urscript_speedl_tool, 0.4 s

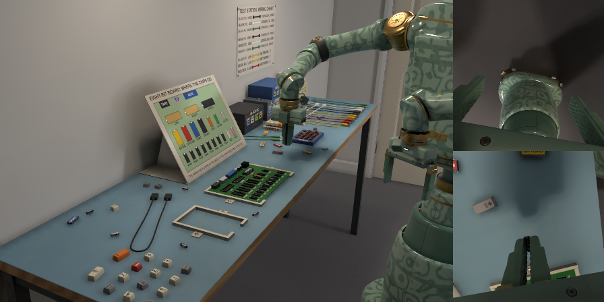R 214 498 1468, 0 100 1, 84 0 -54, 6. L 466 479 1049, -1 100 0, -50 0 87, 110. Base. Camera 574, 0 34 94, 100 0 0

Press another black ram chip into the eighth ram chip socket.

speedl(in_tool([-0.204, 0.035, 0.000, 0.00, 0.01, -1.64]), a=5) # right
rq_move(254) # right
speedl(in_tool([0.000, 0.000, 0.000, 0.00, 0.00, 0.00]), a=5) # left
rq_move(0) # left
set_base([0.000, 0.000, 0.000])
